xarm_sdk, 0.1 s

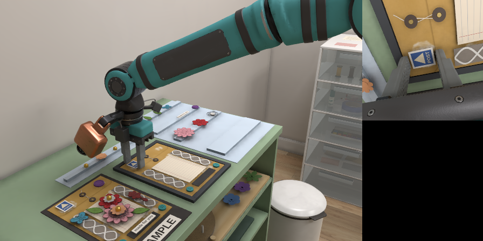R 725 -3 12, 0 0 -100, -98 19 0, 38. Camera 290 671 494, 36 -83 -42, -92 -39 -2
arm.set_servo_cartesian([724.6, -2.9, 11.7, 179.8, 0.1, -101.1])
arm.set_gripper_position(294)

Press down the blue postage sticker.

arm.set_servo_cartesian([724.4, -2.7, 16.0, 179.9, 0.1, -101.1])
